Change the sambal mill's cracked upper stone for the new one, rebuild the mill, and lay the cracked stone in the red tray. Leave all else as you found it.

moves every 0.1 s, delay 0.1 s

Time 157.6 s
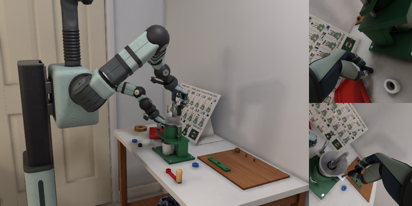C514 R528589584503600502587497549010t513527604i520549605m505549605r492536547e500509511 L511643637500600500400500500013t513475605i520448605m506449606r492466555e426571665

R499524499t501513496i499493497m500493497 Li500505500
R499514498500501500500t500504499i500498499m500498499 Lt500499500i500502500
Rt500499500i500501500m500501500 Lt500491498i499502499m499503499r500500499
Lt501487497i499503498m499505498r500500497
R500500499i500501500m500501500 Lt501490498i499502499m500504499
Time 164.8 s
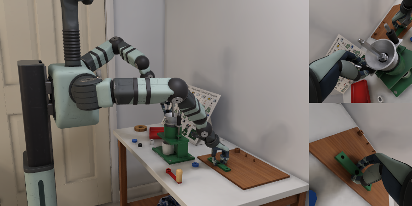C514 R572647562501600500591499541023t512519604i520555605m505555605r492534555e516553508 L515600610502600501406502466014t513476605i520450605m505448605r492464547e449521642

Rr500500497 Lt500506500i500492500m500494500r500501502
Rt502519495i499491498m499491497 Lt500506500i500491500m500492500r500502505
Rt502518495m500491497r500500498 Lr500502505
Rr500500498 Lr500501505
R499499499r500500498 L499498500r500500504
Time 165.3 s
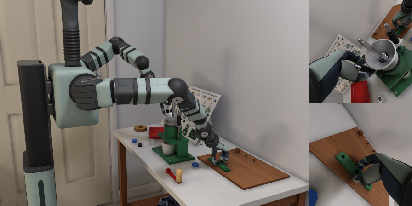C514 R572647561500600500591500541021t513521604i520554605m505555605r492534552e516553508 L515600610502600501406502466029t513482605i520440605m505440605r492466552e449521642

R498491499 L499488500
R499479499r500500498 L499474500r500500502e493491501
R499464500 L497460501
R498454500 L494455505500501500500t500501500i499498500m500498500
R499448500r500501498e496471490 L489466515500508500500t500505500i499494500m500495500
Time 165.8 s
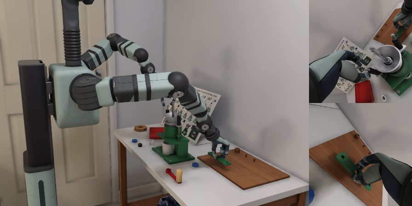C514 R572637561500600500591500541021t513521604i520555605m505555605r492534549e516547506 L515588610502600501406502467030t513482605i520440605m505439605r492466555e445517642

R499447501e495473491 L485484525500515500500m500495500
R499448501 L482496533500518500500i500496500
R499447502 L481500536500519501500
R499446500r499501500 L480501535500519501500
R499446500 L480501534500519501500
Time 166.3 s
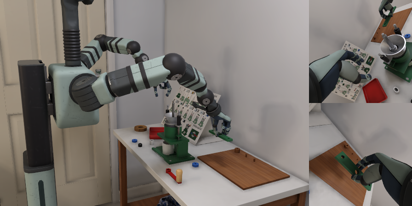C514 R572609562500600500591500541021t513521604i520555605m505555605r492535547e513531501 L507582625501600500400501494040t513487605i520434605m505434605r492466555e427519656

R498446500 L480501533500519501500e466523521
R494448503 L482500532500518500500
R487452508 L486501525500514500500
R479457515 L490500518500510500500
R469467520 L494500508
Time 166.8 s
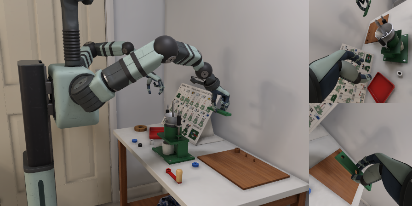C514 R568583564500600500591500541021t513521604i520555605m505555605r491536547e506517500 L499583641501600500403501524040t513487605i520434605m505434605r492466555e410529666

R463477524e490486513 L497499502
R459486527
R457493528
R456497529
R456497529
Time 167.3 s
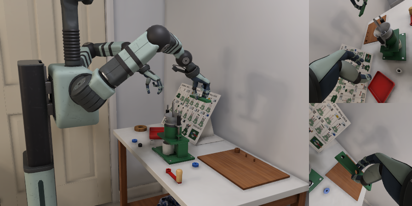C514 R548574578500600500591500541021t513521604i520555605m505555605r491536547e500508507 L498583642501600500403501526040t513487605i520434605m505434605r492466555e408530667

R456497529
R457497528
R458500527 L500499498501501500500
R463503524
R475510516 L500499499500500500500
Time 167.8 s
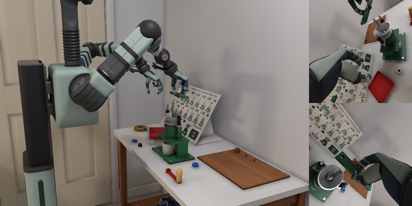C514 R526573594500600500591500541021t513521604i520555605m505555605r491536547e493504520 L498583643501600500404501527040t513487605i520434605m505434605r492466555e408529667

R488515506e503509512
R496512500
hold
L499499498
hold
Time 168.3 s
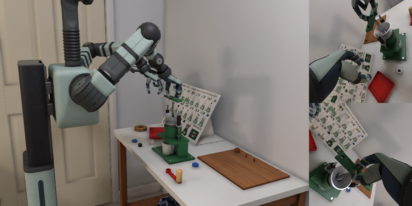C514 R521578597500600500591500541021t513521604i520555605m505555605r491536547e492506526 L498583643501600500404501526040t513487605i520434605m505434605r492466555e408529667

hold
hold
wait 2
L499499498
hold
hold
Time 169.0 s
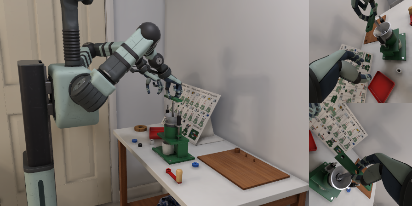C514 R521578598500600500591500541021t513521604i520555605m505555605r491536547e492506526 L498583643501600500404501526040t513487605i520434605m505434605r492466555e408529667

hold
hold
hold
R500500498 L500499497
R500500497
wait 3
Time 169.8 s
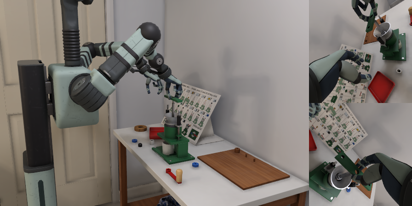C514 R522579597500600500591500541021t513521604i520555605m505555605r491536547e492506525 L498583642501600500404501526040t513487605i520434605m505434605r492466555e408529667

R499500498501499498500
R499502498502499497500
R499505497502500498500
R500509498
R500511498
R499511499
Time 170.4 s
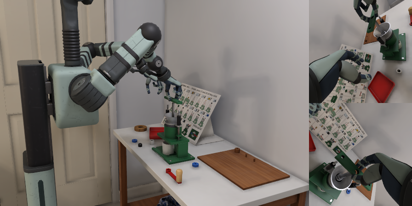C514 R522581597503600502591496541021t513521604i520555605m505555605r491536547e493506525 L498583642501600500404501526040t513487605i520434605m505434605r492466555e408529667

R499510498
R499509498
R500506498
hold
hold
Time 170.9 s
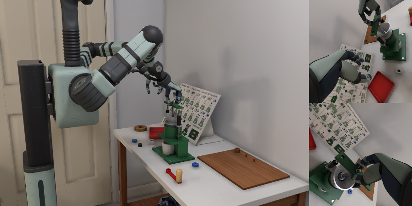C514 R522586597503600502591497541021t513521604i520555605m505555605r491536547e494509526 L498583642501600500404501526040t513487605i520434605m505434605r492466555e408529667

hold
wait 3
R499504498
R499510498
R499514499
R499513499
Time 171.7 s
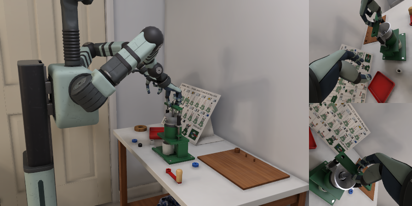C514 R522589597503600502591496541021t513521604i520555605m505555605r491536547e495510527 L498583642501600500404501526040t513487605i520434605m505434605r492466555e408529667

R499513498
R499512498
R499507498
hold
Rt501517495i498490496r500501499
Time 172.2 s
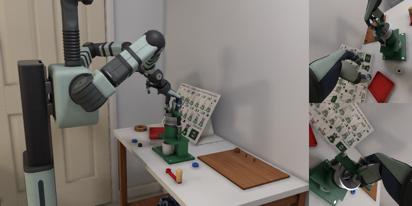C514 R522595597503600502591496541021t513521604i520555606m505555605r491536547e496513529 L498583642501600500404501526040t513487605i520434605m505434605r492466555e408529667

R498499499
hold
hold
Rt501513497i499493498m500493497 L488501501
Rt500504499i500497499m500498499 L476505503500501500500
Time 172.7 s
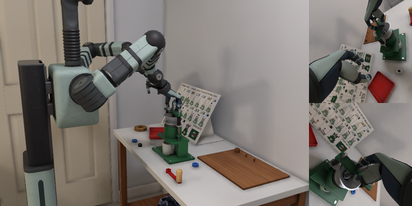C514 R522595597503600502591496541021t512521604i519555605m505555605r491537546e496513529 L498583642501600500404501526040t513487605i520434605m505434605r492466555e408529667

Rt500499500i500501500m500501500 L467517504500502500500
R499499499500501499500 L466530502500502500500
Rt500499500 L473542497500502501500
R500498498500499500500t500499500i500501500m500501500 L481548494501502501500
R500488498t500497500i500503500m500503500 L485551492501502500500
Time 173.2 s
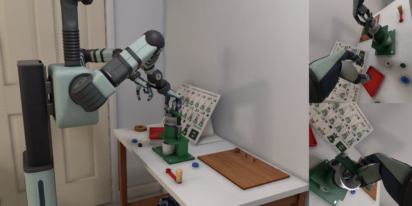C514 R522595597504600501591496540025t512520604i520557605m506557606r491537546e496513529 L483595644500600500404501529040t513487605i520434605m505434605r492466555e395539670

R500475498t500494500i500507500m500508500r500499503 L486551491500502500500
R499461499t500493500i500508500m500508500r500499504 L484551492500502500500
R501454496r500499504e492483486 L484551493500502500500
R510462484500496500500r500499505 L485550492500502499500
R522479470500492500500 L487547493500502499500
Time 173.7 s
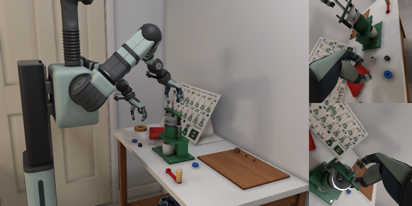C514 R522580597504600502591496541040t512513604i520565605m506565606r491536550e493506524 L476622640500600500405500533040t513487605i520434605m505434605r492466555e392549671

R530495459500489501500r501499504 L490538494e504514501
R531505456500488501500 L493526495e503510501
R530512456499487500500 L495513496e502505501
R528517459499486500500 Le500501500
R525527463500485501500 L499500500500500500500
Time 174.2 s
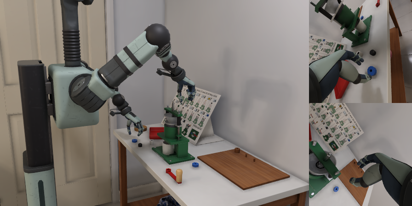C514 R536578577503600501581497558041t512512604i520566605m506566606r492534555e500508499 L471640638500600500406500534040t513487605i520434605m505434605r492466555e393554671

R521536469500485501500
R516545477500485500500 L500499499
R509549486500486500500
R503552493499487500500
R500552498499488500500
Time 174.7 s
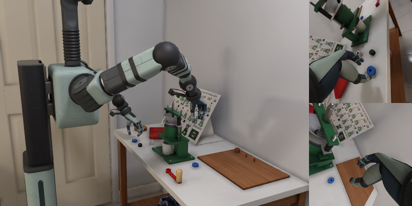C514 R546598564501600501563499578041t512512604i520566605m506566606r492534555e507522484 L471640638500600500406500534040t513487605i520434605m505434605r492466555e393554671

R499554499500488500500e514534505
R499554499500488500500e513536506
R500552498500488500500
R499548499500489500500
R498539500500491500500
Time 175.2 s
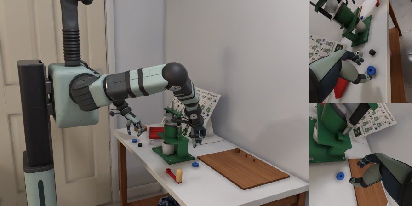C514 R547627563501600500544500590041t512512604i520566605m506566606r492534555e514539486 L471640638500600500406500534040t513487605i520434605m505434605r492466555e393554671

R498528500500493500500
R499513499
R500504499
hold
R499499499
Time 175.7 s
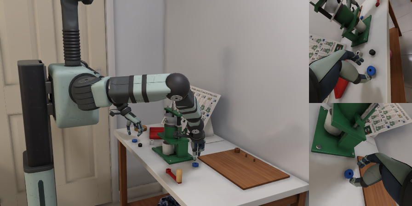C514 R546639563500600499535501594041t512512604i520566605m506566606r492534555e516546490 L471640638500600500406500534040t513487605i520434605m505434605r492466555e393554671

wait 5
R499499500
hold
hold
hold
R499509499501500501500 L500509499500501500500
R499519499t501502500i500498500m500497499 L500518499t500497500i500502500m500501500
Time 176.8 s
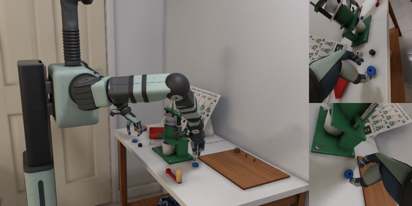C514 R546639563500600499535500594041t512512604i520566605m506566606r492534555e516546490 L471640638500600500406500534040t513487605i520434605m505434605r492466555e393554671

R499523499t501505500i500495500m500494499 L500521499t500494500i500505500m500505500
R500519500m500495500 L500518500t500494500
R499511499501501500500t500504500i500495500m500496500 L499511500500501500500t500495500i500505500m500504500
Rt500504500i500495500m500496500 Lt500496500i500505500m500504500
Rt500504500i500495500m500495500 Lt500496500i500505500m500504500
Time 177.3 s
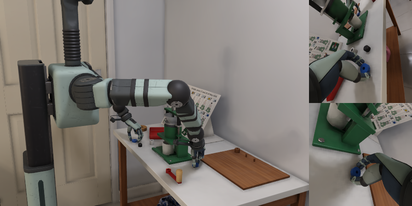C514 R546648563499600500535500594032t513517604i520561605m506561605r492534555e516553492 L471649638500600500407500536030t513481605i520439605m505439605r492466555e398556672

R499499499500500499500t500504500i500495500m500495500 L499499499501499500500t500495500i500505500m500504500
Rt500504500i500495500m500495500 L500499499t500500499i501500500m500505500
Rt500499500i500497500m500501500 Lt500495499i500502500m500501500
Rt500507499i500498499m500497499 Lt501488497i499505499m500503499r500500498
Rt501514496i499495498m499494497r500500497 Lt501482495i499508498m500505497
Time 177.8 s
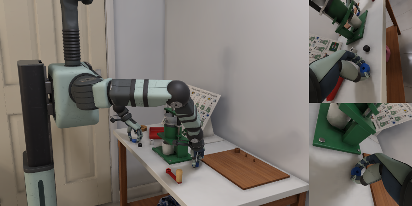C514 R546648563500600501535499593024t513519605i520555606m506556606r492534555e516553492 L471649638500600500406500535025t513480605i520442606m505443606r492466555e398556672

R500498499 L499497499t501487497i499507498m500505498r500500497
R500488499 L499489499t501487497i499508498m500507498
R500475499t500513497i499493498m500493498r500500498 L499477499r500500498
R499461499500499500500r500500498e497478490 L500463499t502486496i499508498r500500498
R499451499r500500498 L501454500t502485496r500500498
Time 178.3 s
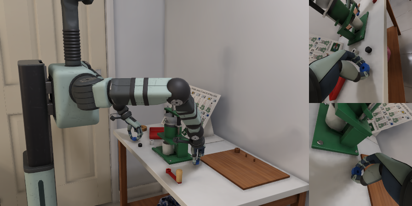C514 R546644563500600501536499593022t513521604i520555605m505556605r492534552e516549491 L471645638500600500406500535022t512478604i520443605m505443605r492466552e396555672

R499445499500495500500t501515496m500492497r500500498 L506449502500503500500t502484495i499509497m500507497r500500498e488491499
R500443499500492500500r500500498 L510447504500506500500t502483495r500500498e498488498
R500443499500490500500t501516496i499492498r500500498 L513447505500508501500t503481494i498510497m499508497r500500498e505485500
R500444499500489501500t501518495m500491497 L516448506500508500500r500499498e511481499
R500443499500488501500r499501499 L516448506500508500500
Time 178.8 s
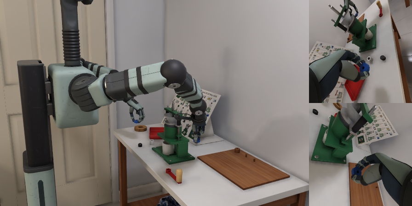C514 R546616563500600501526499597022t513521604i520555605m505556605r492534549e512533484 L475619640500600501409500542021t512477604i520443605m505443605r492466549e391549671

R499443500500489500500 L516448506500508500500
R495444504500488500500i499491497r500501499 L519449502500509500500
R489448511500487500500 L522452496500510500500r500499499
R479461522500487500500 L527458486500511500500
R470476532500487500500 L531466478500511500500
